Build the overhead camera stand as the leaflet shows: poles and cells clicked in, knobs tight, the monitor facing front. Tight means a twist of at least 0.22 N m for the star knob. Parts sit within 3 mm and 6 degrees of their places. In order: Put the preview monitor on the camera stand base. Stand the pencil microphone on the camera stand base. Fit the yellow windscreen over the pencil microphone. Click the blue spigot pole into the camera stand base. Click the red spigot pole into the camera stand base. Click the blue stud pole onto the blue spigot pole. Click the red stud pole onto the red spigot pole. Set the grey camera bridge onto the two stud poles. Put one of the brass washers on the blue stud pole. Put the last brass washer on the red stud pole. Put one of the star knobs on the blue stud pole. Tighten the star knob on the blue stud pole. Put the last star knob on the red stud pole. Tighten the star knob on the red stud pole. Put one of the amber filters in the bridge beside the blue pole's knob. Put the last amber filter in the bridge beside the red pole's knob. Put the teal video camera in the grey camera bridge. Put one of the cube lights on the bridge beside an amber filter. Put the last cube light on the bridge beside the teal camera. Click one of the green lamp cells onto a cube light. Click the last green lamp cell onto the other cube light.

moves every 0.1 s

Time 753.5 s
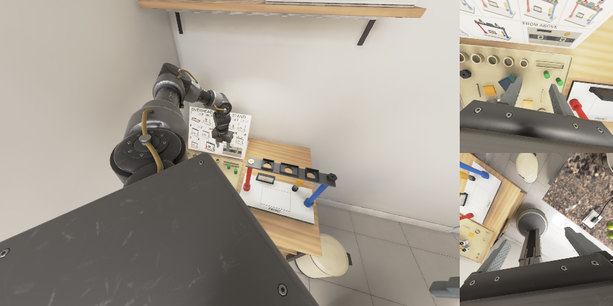C549 R585579238500600500554500416110e617499184 L486671409500600500594500466054e451561381 E558549

L448517504500481500500
L448517503501480500500
L447517502501480500500
L447517501500480500500
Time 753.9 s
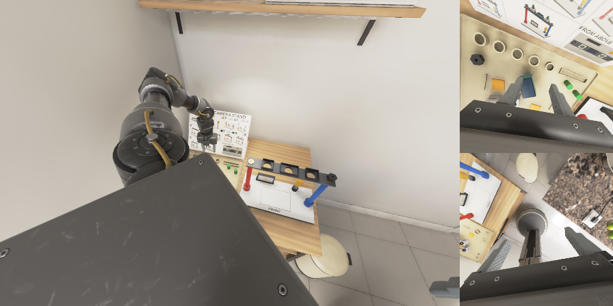C549 R585579238500600500554500416110e617499184 L465678410500600500600500494054e439563378 E558549

L447517501500481500500
L447517502500481500500
L447517502500480500500
L447517502500480500500
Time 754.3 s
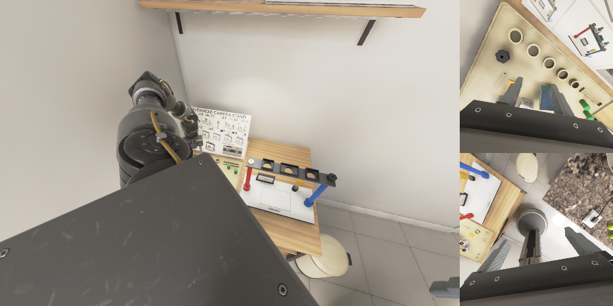C549 R585579238500600500554500416110e617499184 L443686411500600500598500522054e432565375 E558549

L448517502500480500500
L450516501501481500500
L455516501501483500500
L468517501500488500500
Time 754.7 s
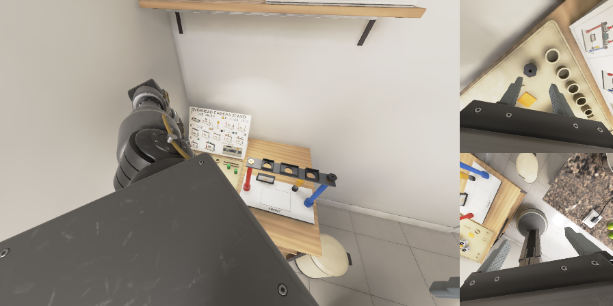C549 R585579238500600500554500416110e617499185 L423692411500600500589500546054e430570373 E558549

R500500499 L482518500500494500500
L493512500
L498504500501499500500
hold
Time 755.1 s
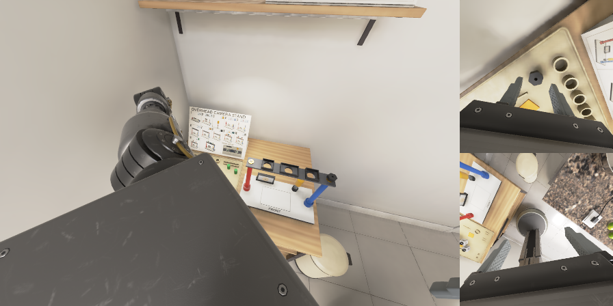C549 R585579237500600500554500416110e617499184 L420697411500600500587500549054e432575372 E558549

hold
hold
L500500500
L500502500
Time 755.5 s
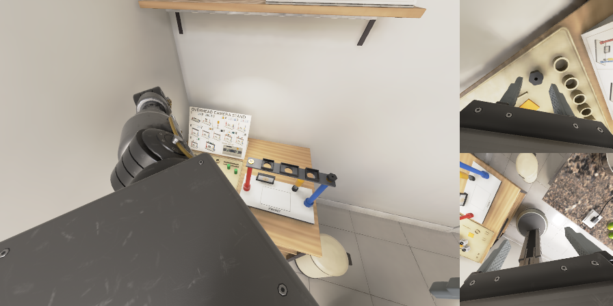C549 R585579237500600500554500416110e617499184 L420697411500600500587500549054e432575373 E558549

L500509499
L500516499500501500500
L500520499
L499519499
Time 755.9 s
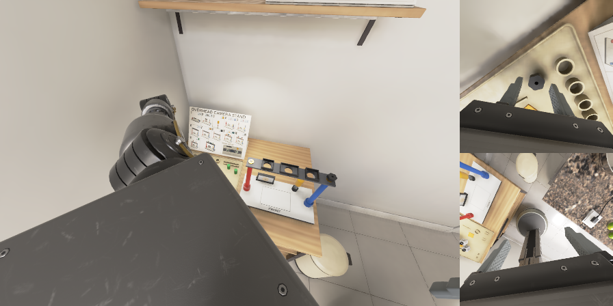C549 R585579237500600500554500416110e617499184 L420703411500600500587500549054e434581372 E558549

L500516500
L500513500
L500508500
hold
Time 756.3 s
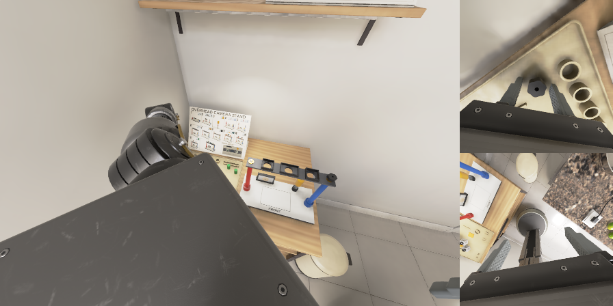C549 R585579237500600500554500416110e617499184 L420708411500600500587500549054e436588370 E558549

hold
L500500500500500500460
L500500500500500501460
L500500500500500500460
L500499500500500500500
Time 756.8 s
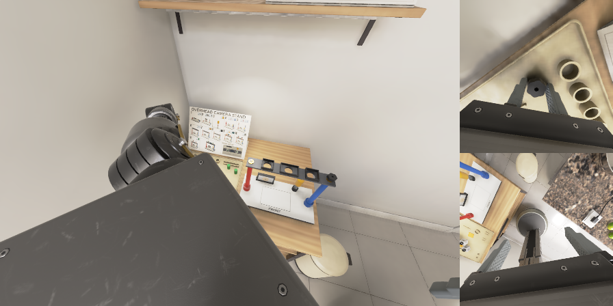C549 R585579237500600500554500416110e617499184 L420708411500600500587500549035e436589370 E558549

L500499500500500500461
hold
L500499499
L500493499
L499487500
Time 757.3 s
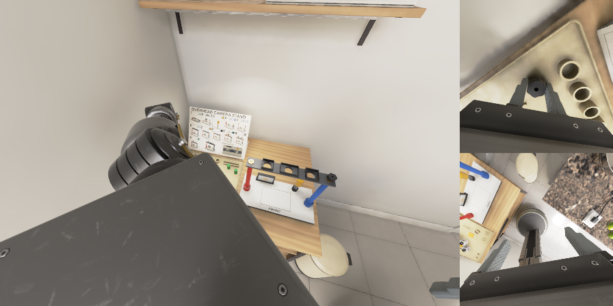C549 R585579237500600500554500416110e617499184 L420707411500600500587500549034e436587370 E558549

L500489500
L500495499
hold
hold
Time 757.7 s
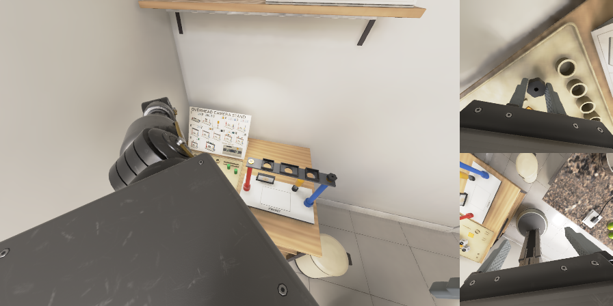C549 R585579237500600500554500416110e617499184 L420704411500600500587500549034e435583371 E558549

hold
L503484499500499500500
L509469496500498500500
L521463489500496500500
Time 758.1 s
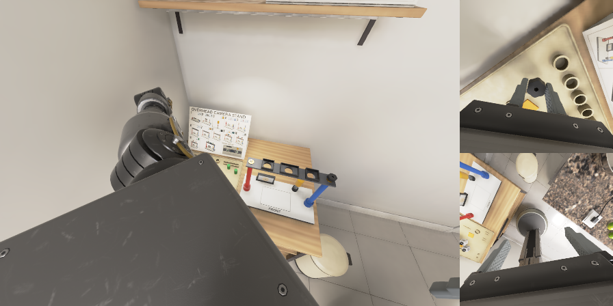C549 R585579237500600500554500416110e617499184 L422696410500600501586500550034e432576372 E558549

L535467482499494500500
L544472478499492500500
L546477477499491500500
L547480477499491500500
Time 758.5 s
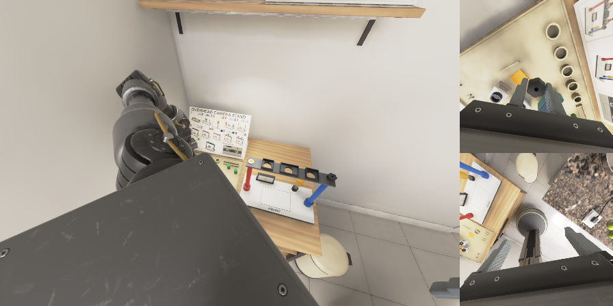C549 R585579237500600500554500416110e617499185 L440685401500600500580500560034e425563372 E558549

L547481478499491500500
L547479477500490500500
L547478477500490500500
L546476477500491500500
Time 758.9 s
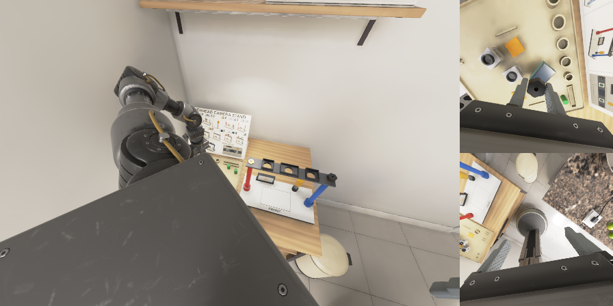C549 R585579237500600500554500416110e617499184 L459677392500600500571500570034e424560371 E558549

L545475478499491500500
L545473479499491500500
L544473479499491500500
L542472479500491500500
